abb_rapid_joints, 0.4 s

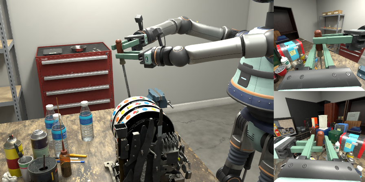R joints 108 12 -111 56 -127 -4 69, 725 52 1331, 73 69 -2, 68 -72 -14, 35. L joints 114 24 -126 63 -128 -18 70, 719 52 1301, 69 -72 -7, -72 -70 6, 22. Torso joints 434. Camera 941 1044 1540, -25 -90 -35, -96 28 -2
T_ROB_R: MoveAbsJ [108.0,11.8,-110.6,55.8,-126.8,-3.9,68.8], vmax, fine, tool0;
T_ROB_R: g_MoveTo 34.8;
T_ROB_L: MoveAbsJ [113.7,24.0,-125.7,62.9,-128.2,-18.2,70.5], vmax, fine, tool0;
T_ROB_L: g_MoveTo 21.8;
Set_torso [434.3];

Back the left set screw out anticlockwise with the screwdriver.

T_ROB_R: MoveAbsJ [97.8,12.5,-86.7,62.2,-143.8,20.3,64.4], vmax, fine, tool0;
T_ROB_L: MoveAbsJ [101.3,29.8,-97.7,73.2,-131.7,9.4,53.8], vmax, fine, tool0;
T_ROB_L: g_MoveTo 0.0;
